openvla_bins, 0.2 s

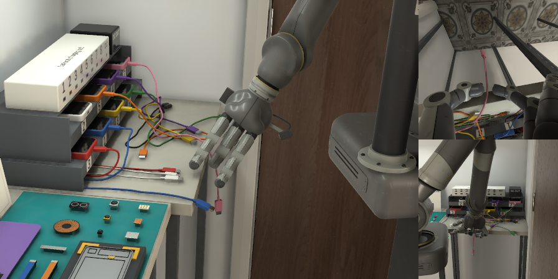R 10 51 1395, -54 81 23, -15 18 -97, 15, tips 0 -20 158, 30 121 160, 0 18 160, -30 124 157. Base. Camera 1415, 4 -92 -39

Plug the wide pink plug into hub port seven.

128 128 128 128 128 128 12 128 132 128 128 128 128 128 123 128 128 128 128 128 128 128
